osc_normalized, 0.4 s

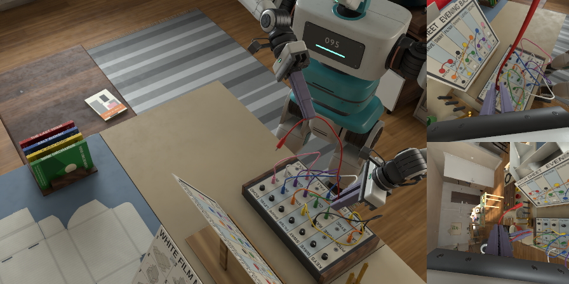R 531 130 510, 49 75 -45, -25 -38 -89, 2. L 524 260 240, 16 -48 -86, -95 -32 0, 11. Base. Camera 1320 452 1325, -53 -41 -75, -62 79 0

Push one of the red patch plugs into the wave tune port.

[-0.001, -0.004, -0.537, 0.000, 0.000, 0.000, 1.00, -0.002, 0.004, -0.528, 0.000, 0.000, 0.000, 1.00, 0.000, 0.000, 0.000]
